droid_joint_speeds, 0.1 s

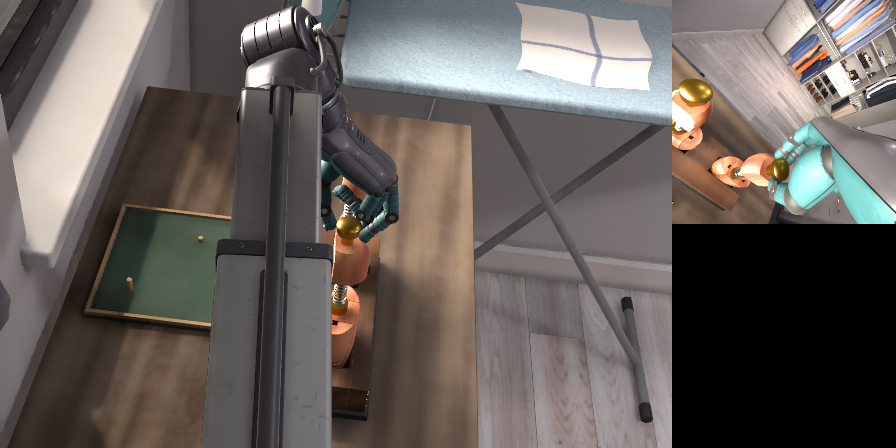R joints -11 98 166 -32 -112 85, 652 24 274, -22 8 -97, 4 -100 -9, 26, tips 15 27 122, 24 67 123, 6 68 123, -8 28 64, -17 31 57. Torso joints 710. Base. Camera -167 -30 1053, 72 6 -69, 17 -98 9

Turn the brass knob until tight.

[-0.07, 0.03, -0.173, -0.10, 0.96, -1.54, 0.68, 0.002, -0.028, 0.000, 0.001, 0.023, -0.001, 0.000, 0.020, -0.001, 0.000, 0.000, 0.000, 0.000, 0.000, 0.000, 0.000, 0.000, 0.000, 0.00]
